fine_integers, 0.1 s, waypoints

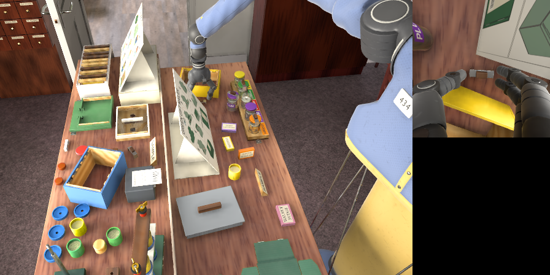R 297 -940 825, 0 9 -100, 99 -12 -1, 63, tips 0 -44 176, 15 42 178, -15 42 178. Base. Camera 810 343 1956, -27 -64 -72, -92 39 0
29732,-93952,82522,-23035,-20363,-905,6350,0,-4382,17644,1517,4208,17794,-1517,4227,17806,0,0,0

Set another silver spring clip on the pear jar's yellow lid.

29750,-94007,80883,-23057,-20372,-903,6318,0,-4408,17646,1517,4194,17798,-1517,4170,17814,-3,-6,-4
